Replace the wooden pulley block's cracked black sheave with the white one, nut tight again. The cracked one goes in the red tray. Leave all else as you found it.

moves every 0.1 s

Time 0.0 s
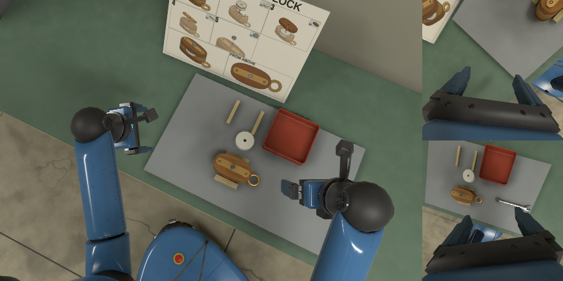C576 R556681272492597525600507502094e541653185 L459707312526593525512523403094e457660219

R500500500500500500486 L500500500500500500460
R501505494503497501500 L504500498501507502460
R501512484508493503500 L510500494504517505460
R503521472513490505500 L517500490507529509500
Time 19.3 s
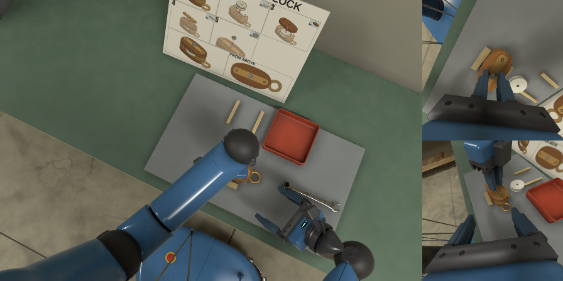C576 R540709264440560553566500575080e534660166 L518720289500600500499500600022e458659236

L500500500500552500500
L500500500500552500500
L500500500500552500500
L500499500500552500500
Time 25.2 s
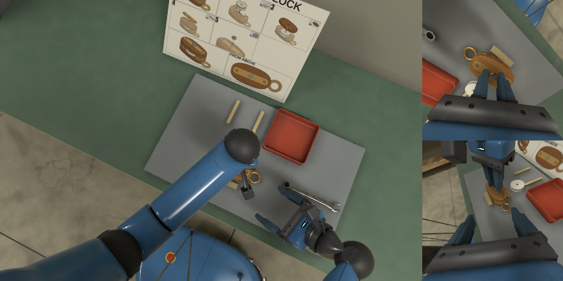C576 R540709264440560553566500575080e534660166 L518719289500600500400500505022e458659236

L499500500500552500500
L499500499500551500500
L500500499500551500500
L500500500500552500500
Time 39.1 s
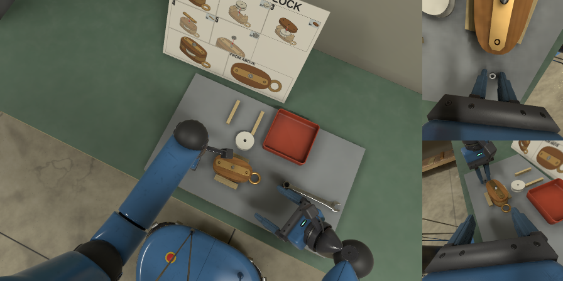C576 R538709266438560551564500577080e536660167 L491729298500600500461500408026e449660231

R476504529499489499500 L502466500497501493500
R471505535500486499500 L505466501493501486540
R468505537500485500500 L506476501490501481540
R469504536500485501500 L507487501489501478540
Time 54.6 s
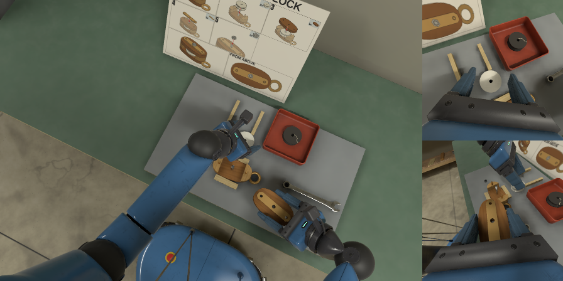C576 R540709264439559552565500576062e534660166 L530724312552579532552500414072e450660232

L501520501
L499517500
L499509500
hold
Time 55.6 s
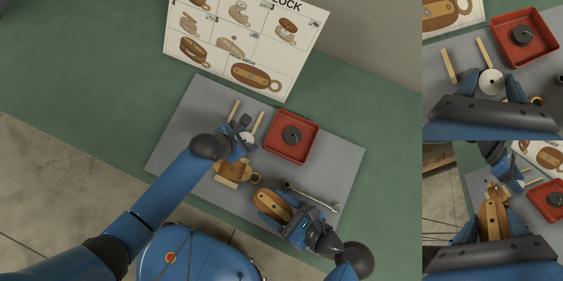C576 R540709264439559552565500576062e534660166 L530730312553579532552500414054e452660233

L500499500500500500460
L500500500500500500490
L500500500500500500490
L500499500500500500490
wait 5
L500486500
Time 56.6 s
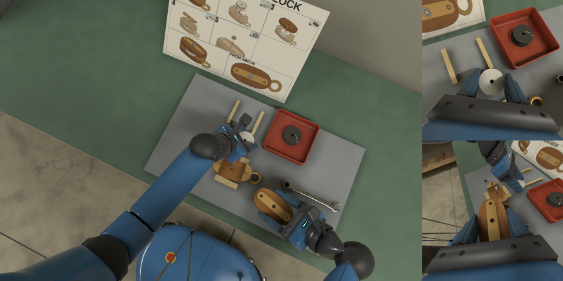C576 R540709264439559552565500576062e534660166 L530730312552579532552500414053e452660233

L499472499500501500500
L497461492500506501500
L494458484500513502500
L490472473499523502500
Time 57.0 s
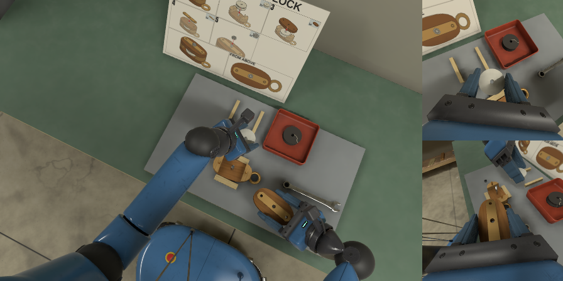C576 R540709264439559552565500576062e534660166 L529714309554580527543501410053e449660230

L486489464498532502500
L485497462499535500500
L486501464499533498500
L490506474500523497500
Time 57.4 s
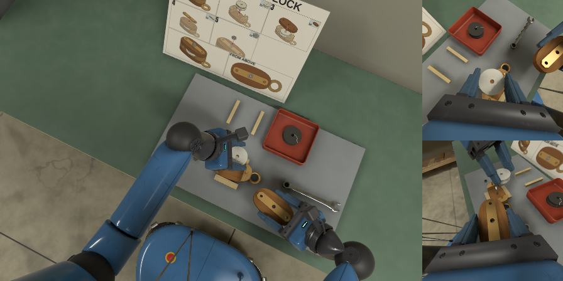C576 R539709264439559552565500576062e534660166 L523711293560580498496500400053e445661226

L494510486500512498500
L497507494499506499500
L500502498
L500500500500500500500
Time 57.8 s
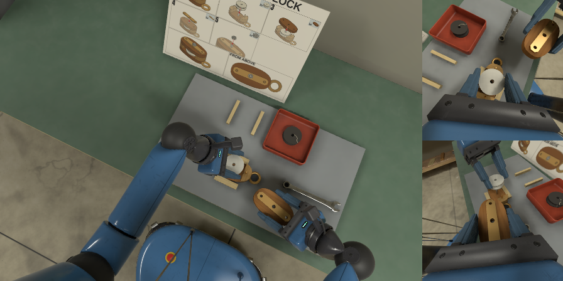C576 R540709264439559552565500576062e534660166 L521714289561579490484500401053e445661226

hold
L499501499
L500503499
L500505499
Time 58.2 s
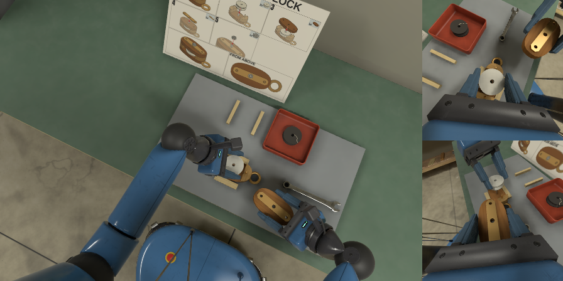C576 R540709264439559552565500576062e534660166 L521715289561579490484500401053e445661226

L500506500
L500506500
L500504500
hold
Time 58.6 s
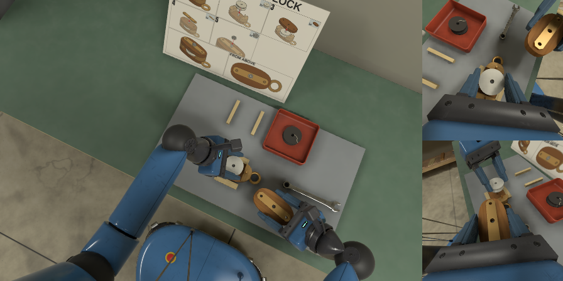C576 R540709264439559552565500576062e534660166 L521717289561579490484500401053e445661226

hold
hold
L500507500
L500515500
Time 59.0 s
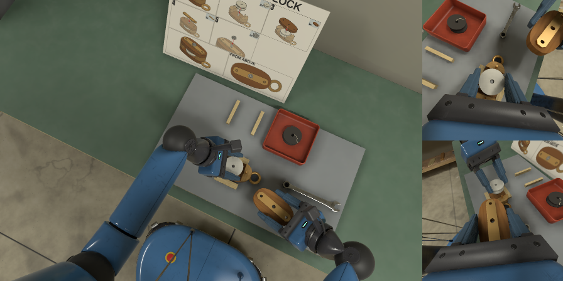C576 R540709264439559552565500576062e534660166 L521720289561579490484500401053e445661226

L500517500
L499516500
L500513500
L500509500501500500519
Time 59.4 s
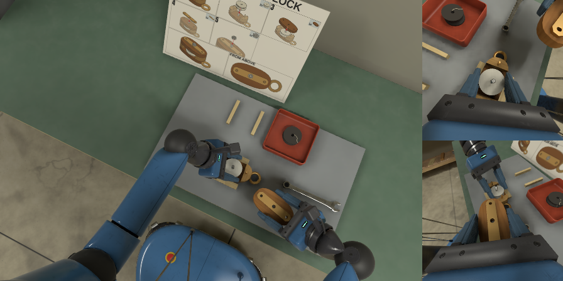C576 R540709264439559552565500576062e534660166 L521726289561579490484500401053e446661227

L500504500
hold
hold
L500501500
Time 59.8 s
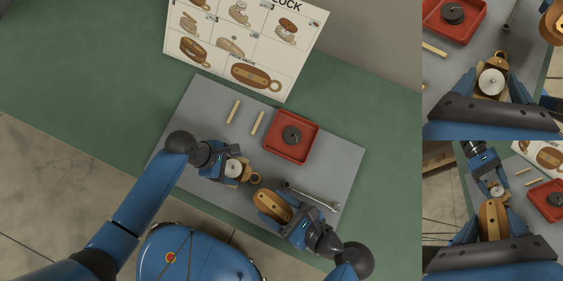C576 R540709264439559552565500576062e534660166 L521727289561579491484501401072e446661228

hold
hold
hold
L500487500
L499474500499499502500
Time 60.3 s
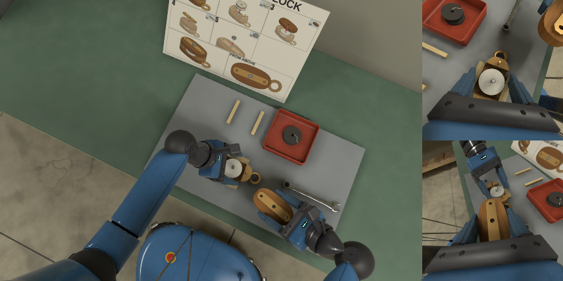C576 R540709264439559552565500576062e534660166 L521725289561579491484501401072e446661227

L493469502497495507500
R499500501 L487470505496491513500
R492501509500497499500 L480482508495486519500
R484502518500493499500 L475495511494481524500
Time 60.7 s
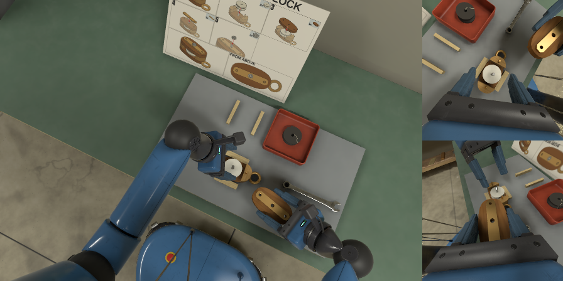C576 R538709265438560551564500577062e535660167 L515713291546589494499494400072e446661227

R477503526500490499500 L473500513496479526500
R471504532499488499500 L472501513498478526500
R469504535499487500500 L467504512498474524500
R469504534500487500500 L463507510499472520460
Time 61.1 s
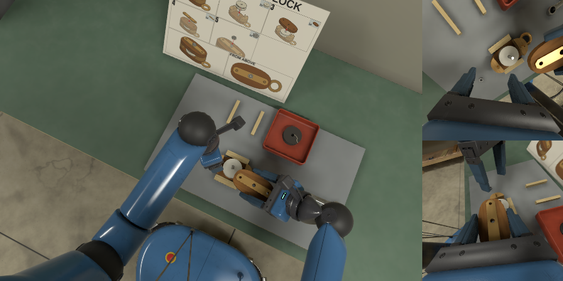C576 R526711279431561539549500587062e542661181 L502714296511599499536495407072e450660232

R472504530501488500500 L467508505500476512460
R476504525501490501500 L475509501500483505460
R485507516501494501500 L486506500500491502500
R494511507501497500500
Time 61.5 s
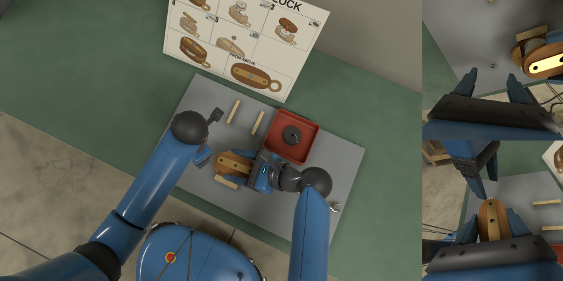C576 R515714290425560529536499593062e545658197 L491718298500600500560500420059e448660231

R499508502 L501500499501500500471
R500502500500500500500
L500499499500500500500
R500499500
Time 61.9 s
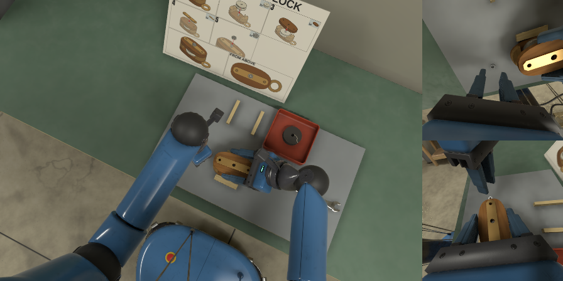C576 R515716290425560528535499594062e545658199 L492718298500600500561501420032e448660230

hold
hold
hold
hold
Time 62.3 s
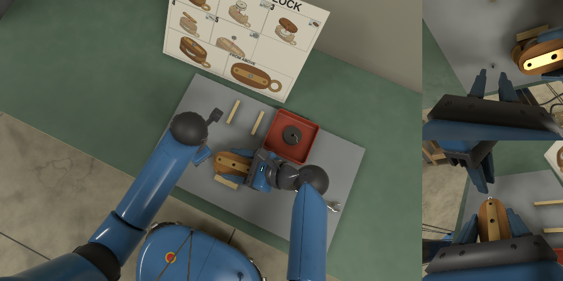C576 R515716291425560528535499594062e545658199 L491717298500600500561500420030e448660230

R500502499
R500505499 L500500500
R500506499
R500506500499500500500
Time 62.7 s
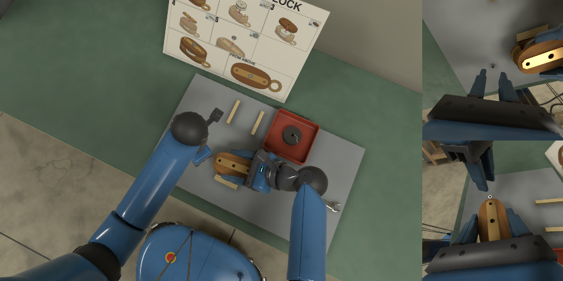C576 R515719290425560528535499594062e545658199 L491718298500600500561500420030e448660230

hold
hold
hold
R500503499
R500507499
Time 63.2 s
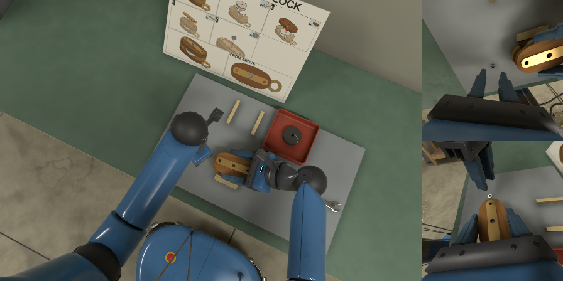C576 R515720290425560528535500594062e545657200 L491718298500600500561500420030e448660230

R500508500
R500508500
R500507500
R500507500
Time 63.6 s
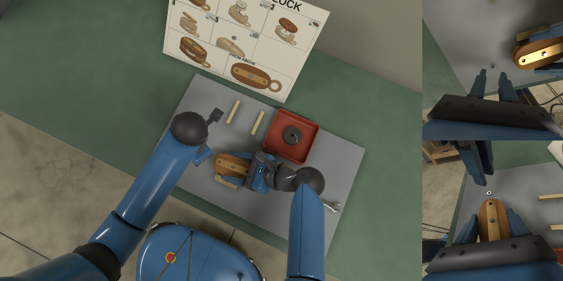C576 R515723290425560528535500594062e545657202 L491718298500600500561500420030e448660230

hold
hold
hold
R500501499500500500516
hold
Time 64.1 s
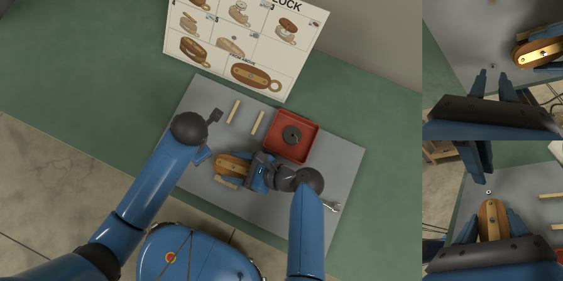C576 R515724291425560528535500594062e545657202 L491718298500600500561500420030e448660230

hold
hold
hold
hold
R500497500 L500501500
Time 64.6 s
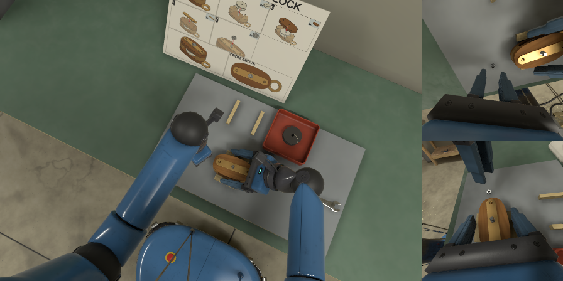C576 R515724290425560528535500594078e545657202 L491718298500600500561500420030e448660230

R500487500 L500508500
R501476498 L500515500
R510472488500504500500 L500517499
R521474478500509499500 L501515499
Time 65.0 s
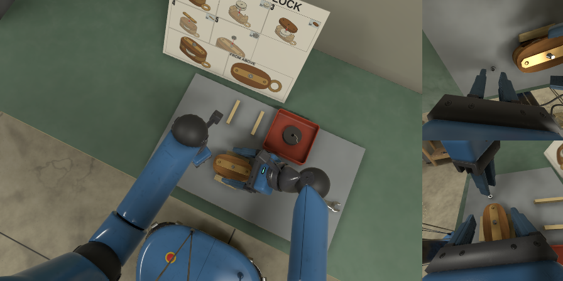C576 R517716288426560530537500593078e545659195 L491723298500600500561500420030e448660230

R528482468499512500500 L501509499
R533490462500514500500 L500502499
R535495461500515500500
R533496463500514501500
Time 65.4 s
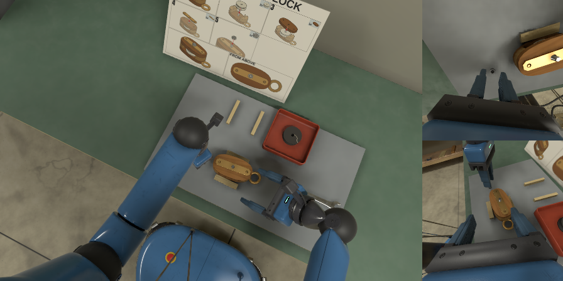C576 R531710273434561544556499583078e540661174 L492725297500600500561500420030e448660231

R525497472500511501500
R517498481501507501500
R509499490500504500500
hold
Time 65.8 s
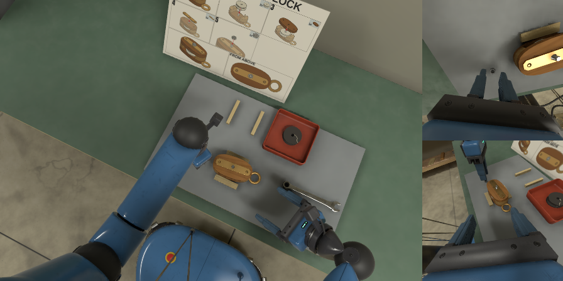C576 R540709264439560553565500576078e534660165 L492725298500600500561500420030e448660231

R500501500500500500500
hold
hold
L500507499
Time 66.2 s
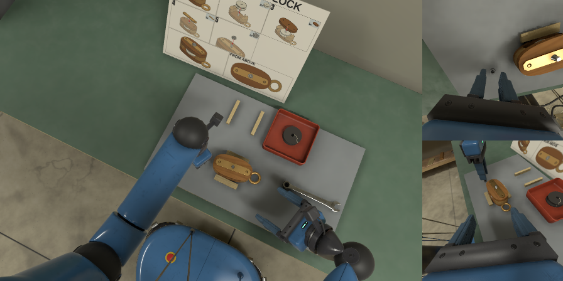C576 R540709264439560553565500576078e534660165 L492725298500600500561500420030e448660231

L500514499
L500514500
L500511500
L499507500
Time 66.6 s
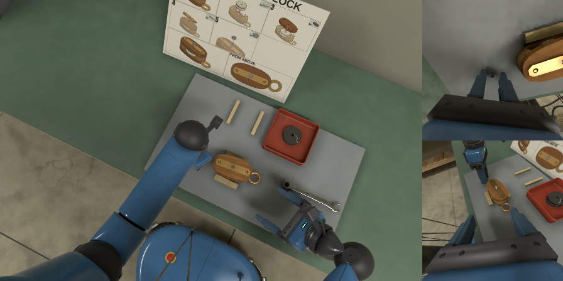C576 R540709264439560553565500576078e534660165 L492731297500600500561500420030e449660231

hold
hold
L500499499500501500470
hold
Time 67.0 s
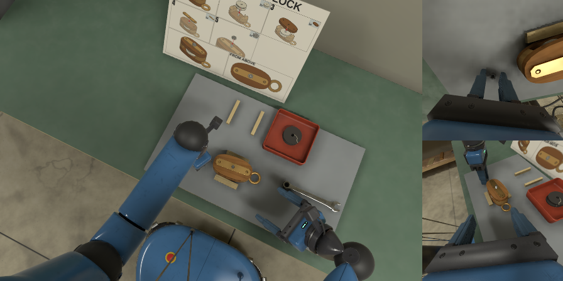C576 R540709264439560553565500576078e534660165 L491732297500600500560500420030e449660231

hold
hold
hold
hold
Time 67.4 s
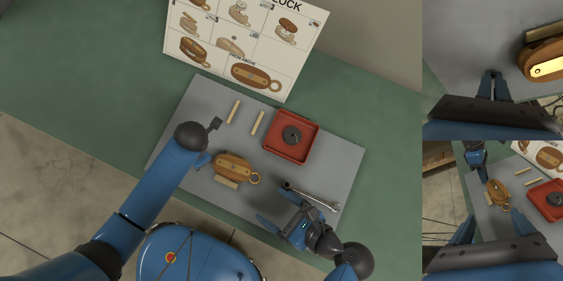C576 R540709264439560553565500576078e534660165 L492732297500600500560500420012e449660231

hold
hold
L500488500
L501475500
L503464499
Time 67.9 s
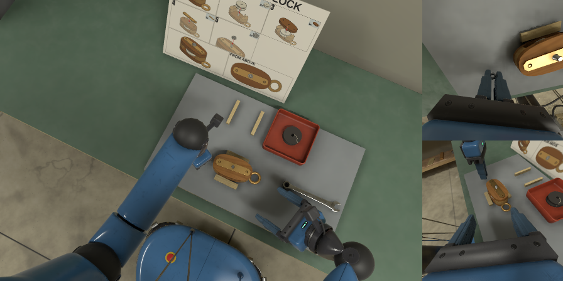C576 R540709264439560553565500576078e534660165 L492726297500600501560500420012e448660230

L509459497499501500500
L524470493499504500500
L539484488500507500500
L546494486500508500500
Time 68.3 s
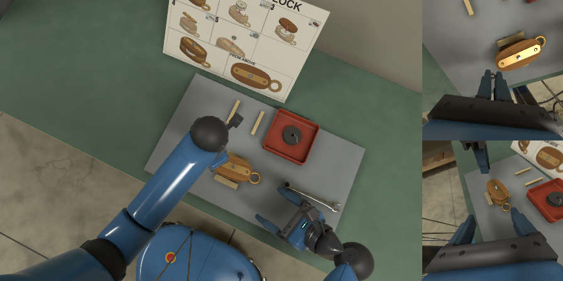C576 R539709264439560553565500576078e534660165 L504713293500600501554501416012e451660232

L546499486500508500500
L536502489500506500500
L522504493500504499500
L510503496
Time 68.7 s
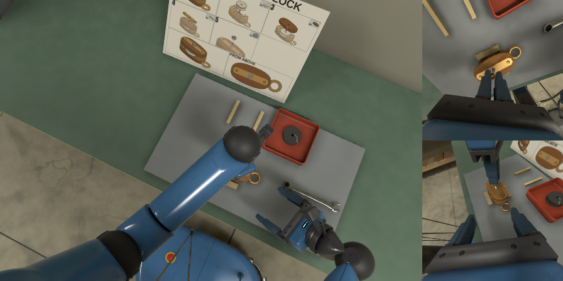C576 R540709264439560553565500576078e534660165 L518714289500600500547501412012e458659236

hold
hold
hold
L501503501
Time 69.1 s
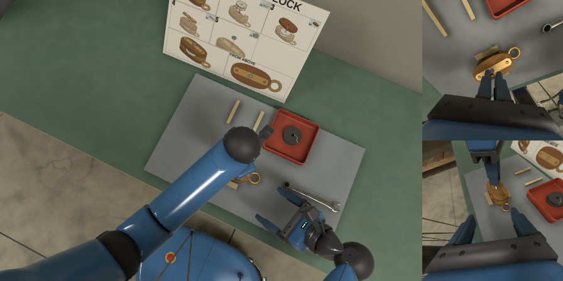C576 R539709264439560553565500576078e534660165 L518714289500600501547500412012e458659236

L501506501
L500507501
L499507500
L499507500
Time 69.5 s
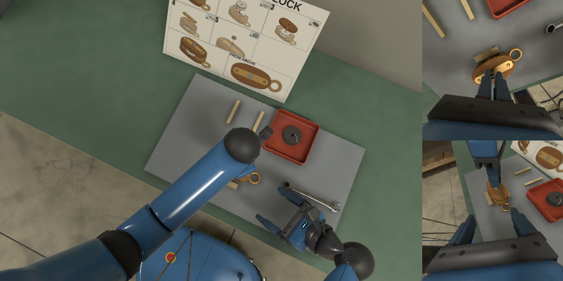C576 R540709264439560553565500576078e534660165 L518718289500600501547500412012e458659236

L500507500
L500505500
L501501500500500500500
hold
hold
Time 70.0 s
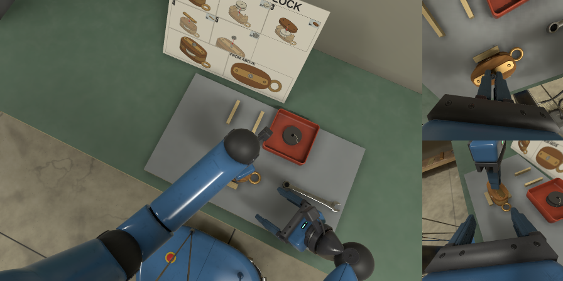C576 R539709264439560553565500576078e534660165 L518719289500600500547500412012e458659236

L501501501500523500500
L501501501500546500500
L501501500500554500500
L501501500500554500500
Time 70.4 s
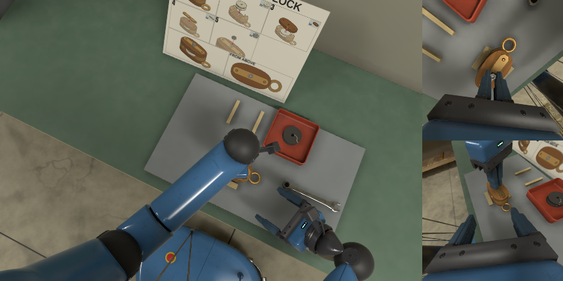C576 R539709264439560553565500576078e534660165 L518719289500600500493500400012e458659236

L501501500500554500500
L501501500500555500500
L501501500500554500500
L501501500500554500500
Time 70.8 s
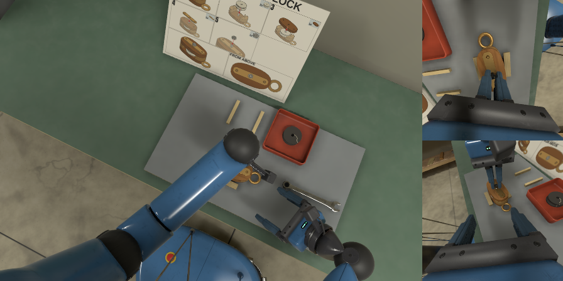C576 R539709264439560553565500576078e534660165 L518719290500600500422500437012e458659236

L500501499500554500500
L500501499500554500500
L500501499500554500500
L500501499500554500500
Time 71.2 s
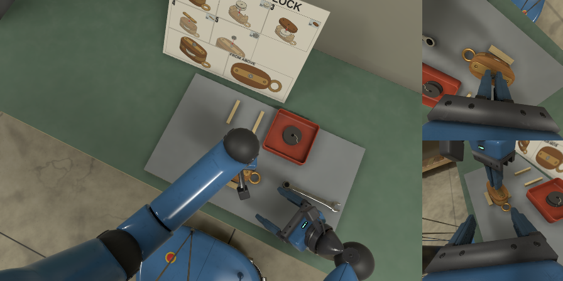C576 R540709264439560553565500576078e534660165 L518719290501600500401501515012e458659236

L500501499500554500500
L500501499500554500500
L500501499500554500500
L499501499500554500500
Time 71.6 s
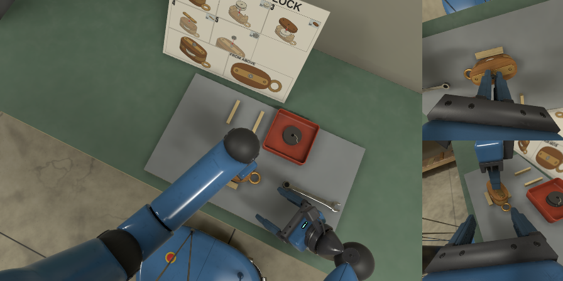C576 R540709264439560553565500576078e534660165 L518719289500600500444500583012e458659236

L499501500500554500500
L499501500500554500500
L499501500500554500500
L499501500500554500500
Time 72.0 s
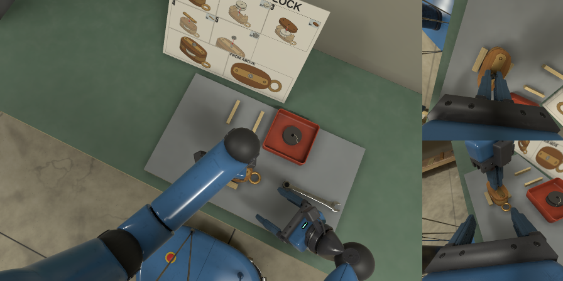C576 R540709264439560553565500576078e534660165 L518719289500600500514500599012e459659236

L499501500500554500500
L499501500500554500500
L499501501500553500500
L499501501500553500500
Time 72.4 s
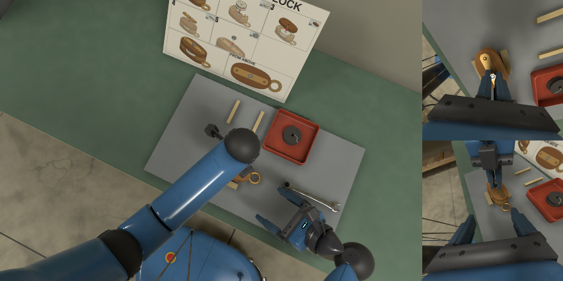C576 R540709264439560553565500576078e534660165 L518719289500600499582500557012e459658236

L499501501500554500500
L500501501500554500500
L500501501500553500500
L500501501500550500510
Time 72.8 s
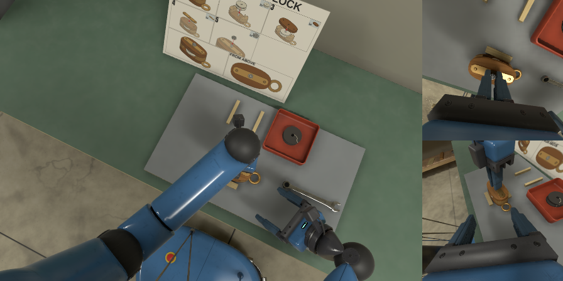C576 R539709264439560553565500576078e534660165 L518719289499600499597501478012e459658236

L500501501500533500500
L500501500500514500500
hold
hold
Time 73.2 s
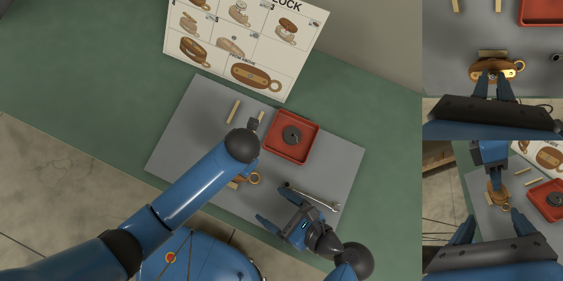C576 R540709264439560553565500576078e534660165 L518720289499600500580500440022e459659236

L500500500
hold
hold
hold
